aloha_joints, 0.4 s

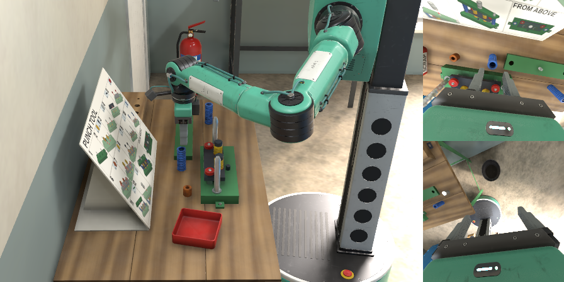R joints 113 55 -92 118 -71 98 -115, 478 -241 336, 0 0 -100, 0 -100 0, 110. L joints 62 73 -68 115 81 -89 50, 488 402 114, 0 0 -100, 16 -99 0, 43. Torso joints 652. Base. Camera 233 1751 962, 11 -84 -53, -99 -14 2
[1.081, 1.278, -1.189, 2.010, 1.411, -1.546, 0.873, 0.39, 1.964, 0.951, -1.606, 2.058, -1.234, 1.713, -2.014, 1.00, 0.652, 0.000, 0.000, 0.000]

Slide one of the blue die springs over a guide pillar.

[1.058, 1.270, -1.199, 1.980, 1.385, -1.515, 0.853, 0.39, 1.964, 0.951, -1.606, 2.058, -1.234, 1.713, -2.014, 1.00, 0.652, 0.000, 0.000, 0.000]
